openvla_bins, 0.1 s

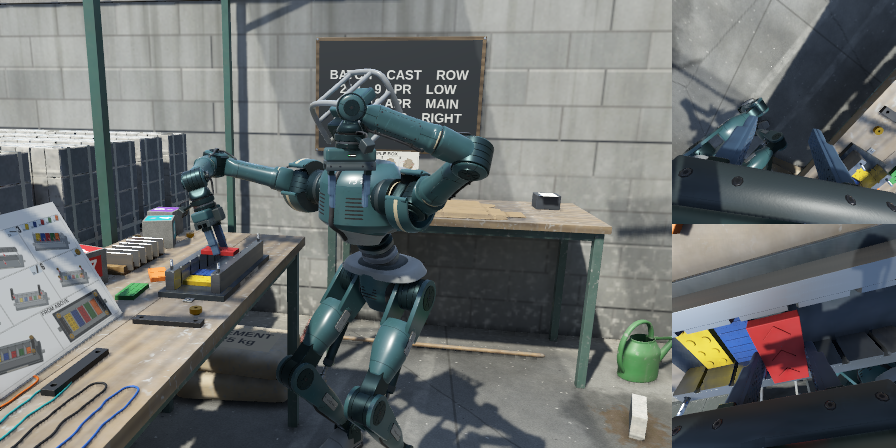R -339 70 1506, 31 94 15, 16 -21 96, 48. L 29 -50 1170, -2 98 22, -98 2 -18, 64. Base. Camera 475, 2 -98 -21

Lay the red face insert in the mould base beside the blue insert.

128 131 128 128 128 128 89 128 128 128 128 128 128 148 128 128 128
